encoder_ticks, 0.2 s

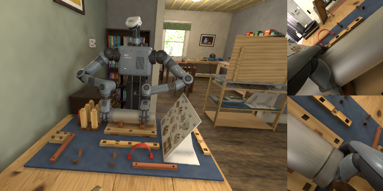R joints 22 50 -52 122 40 -88 63, 416 -143 815, -49 -2 -87, 87 -1 -49, 51, tips 14 22 125, 28 95 126, 6 82 124, -17 92 121. L joints 23 57 -77 129 -5 -75 92, 401 108 805, 0 0 -100, -100 -3 0, 96, tips 9 6 123, 30 -111 118, 6 -107 124, -18 -111 119. Torso joints 680. Base. Camera 1332 159 1322, -94 -5 -34, -7 100 5
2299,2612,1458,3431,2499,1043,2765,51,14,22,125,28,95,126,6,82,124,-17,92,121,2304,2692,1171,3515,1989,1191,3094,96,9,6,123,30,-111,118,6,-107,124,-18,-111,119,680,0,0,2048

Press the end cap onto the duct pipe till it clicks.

2305,2595,1447,3428,2487,1013,2802,27,19,39,119,26,66,124,6,64,123,-16,79,121,2307,2688,1168,3510,1992,1192,3089,83,11,-22,126,31,-100,122,7,-95,126,-17,-107,120,680,0,0,2048
